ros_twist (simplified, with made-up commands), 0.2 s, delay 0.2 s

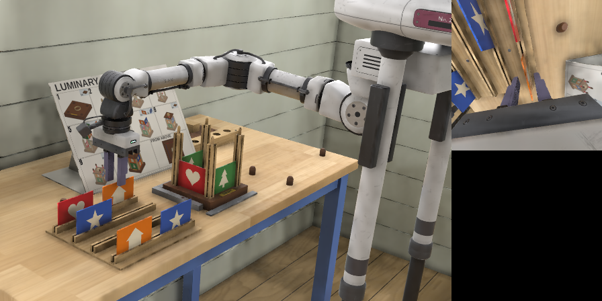R 624 446 928, 0 1 -100, 99 12 0, 30. Base. Camera -516 1288 1509, 64 -69 -33, -71 -70 7

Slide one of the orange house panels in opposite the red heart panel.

twist: {linear: {x: 0.000, y: -0.001, z: -0.015}, angular: {x: 0.00, y: 0.00, z: 0.00}}
gripper: {position: 0.030}
cmd_vel: {linear: {x: 0.000, y: 0.000}, angular: {z: 0.00}}
